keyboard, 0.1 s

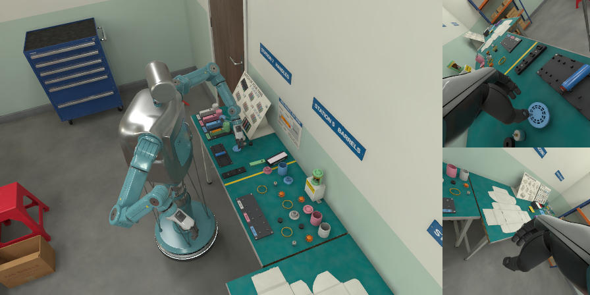R -224 1206 699, 1 100 0, 82 -1 -57, 38, tips 15 20 125, 21 73 125, 4 73 125. L 4 1469 1465, -1 100 -1, -29 1 96, 36, tips 15 -21 124, 21 -72 125, 4 -72 125. Base. Camera 1536, -5 71 70, 100 7 0

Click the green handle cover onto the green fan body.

L> d16 s16
